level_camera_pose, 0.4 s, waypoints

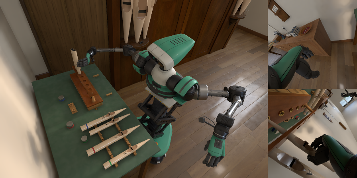R -440 835 1122, -83 0 -56, 56 6 -83, 25, tips 15 27 124, 21 67 125, 4 67 125, -12 66 122, -27 64 109. L 431 810 338, -1 100 1, 33 0 94, 62, tips 15 -9 125, 21 -85 126, 4 -86 125, -12 -86 122, -26 -84 111. Base. Camera 1093, 4 70 71, 100 -6 0
R390709531417500444556506417025t500500500i500500500m500500500r500500500l500500500 L608703334499600501533500594062t500500500i500500500m500500500r500500500l500500500 B500500500

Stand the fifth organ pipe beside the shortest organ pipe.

R390709530417500444556506417010t500506499i500497499m500499500r500499500 Li500501500l499496498
